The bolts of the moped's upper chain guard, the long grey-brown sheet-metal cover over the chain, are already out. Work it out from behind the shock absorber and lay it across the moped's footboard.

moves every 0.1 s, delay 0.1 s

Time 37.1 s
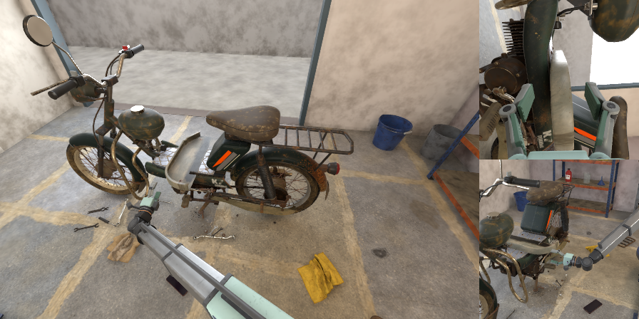C541 R389717446508497600501400497072e402708374 E503541

hold
hold
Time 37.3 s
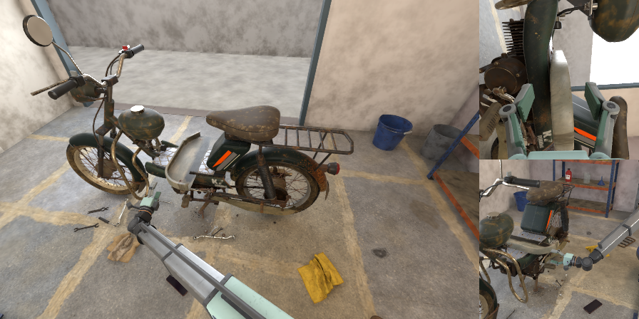C541 R389717446508497600501400497072e402708374 E503541

hold
hold
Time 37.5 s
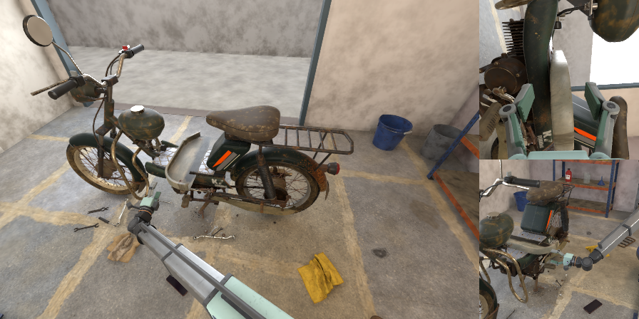C541 R389717446508497600501400497072e402708374 E503541

done
